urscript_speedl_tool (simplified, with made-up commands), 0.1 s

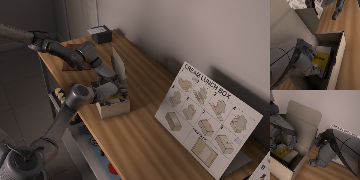R -87 785 978, 23 87 44, 78 -44 45, 57, tips 13 14 134, 24 88 135, 6 87 136, -11 87 131. L -129 862 1120, 0 100 0, -94 0 34, 40, tips 14 -23 134, 25 -80 135, 6 -78 135, -11 -79 131. Base. Camera 920, 0 60 80, 100 0 0

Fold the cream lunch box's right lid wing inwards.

right: speedl(in_tool([0.108, 0.020, 0.054, -0.25, -0.05, 0.15]), a=5)
right: rq_move(119)
right: set_thumb([0.000, 0.000, 0.000])
right: set_index([0.000, 0.000, 0.000])
right: set_middle([0.000, 0.000, 0.000])
right: set_ring([0.000, 0.000, 0.000])
left: speedl(in_tool([0.000, 0.000, 0.000, 0.00, 0.00, 0.00]), a=5)
left: rq_move(159)
left: set_thumb([0.000, 0.000, 0.000])
left: set_index([0.000, 0.000, 0.000])
left: set_middle([0.000, 0.000, 0.000])
left: set_ring([0.000, 0.000, 0.000])
set_base([0.000, 0.000, 0.00])
